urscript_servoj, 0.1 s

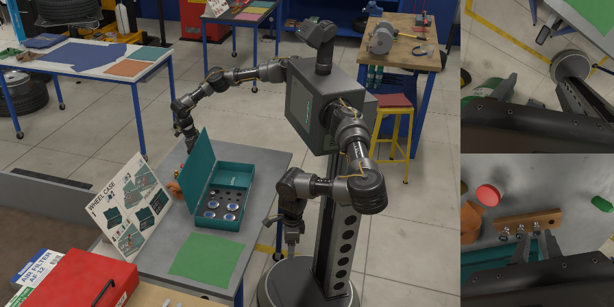R joints 73 38 -112 52 -72 21 -50, 486 -445 926, -31 14 -94, -42 -91 0, 30. L joints 94 77 -111 130 -76 -10 126, 329 451 1071, 0 0 -100, -26 -97 0, 79. Torso joints 934. Base. Camera 773 1464 2168, -19 -82 -54, -97 24 -2
servoj([1.2812, 0.6714, -1.9490, 0.9130, -1.2536, 0.3677, -0.8777]) # right
rq_move(185) # right
servoj([1.6408, 1.3447, -1.9368, 2.2639, -1.3294, -0.1727, 2.2004]) # left
rq_move(71) # left
set_torso([0.934])
set_base([0.000, 0.000, 0.0000])

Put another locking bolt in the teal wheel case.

servoj([1.2531, 0.6724, -1.9375, 0.9230, -1.2307, 0.3520, -0.8570]) # right
servoj([1.6411, 1.3448, -1.9366, 2.2649, -1.3298, -0.1729, 2.2013]) # left
set_base([0.000, 0.000, 0.0004])
